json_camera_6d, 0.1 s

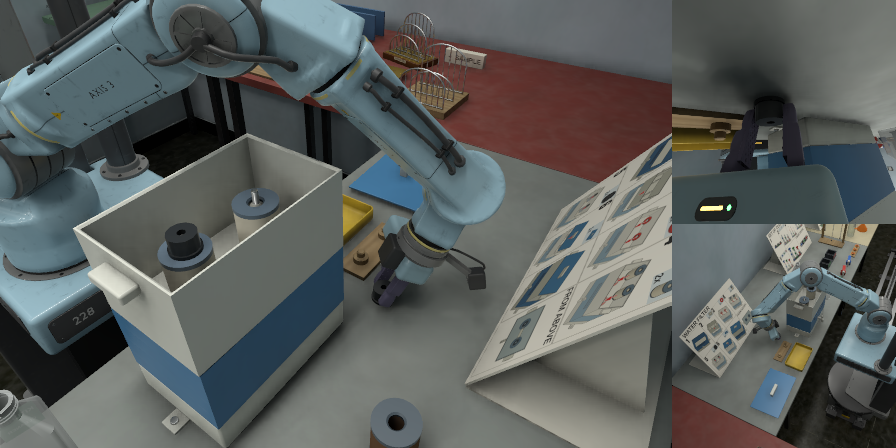R 71 101 664, -41 74 54, 11 62 -78, 28. Camera 516, -2 -78 -63
{"arm": {"position": [0.071, 0.101, 0.664], "rotation": [0.907, 0.256, 0.335, 0.111, 0.621, -0.776], "gripper": 0.028}}

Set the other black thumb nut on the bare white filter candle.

{"arm": {"position": [0.071, 0.076, 0.645], "rotation": [0.910, 0.253, 0.329, 0.106, 0.624, -0.774], "gripper": 0.019}}
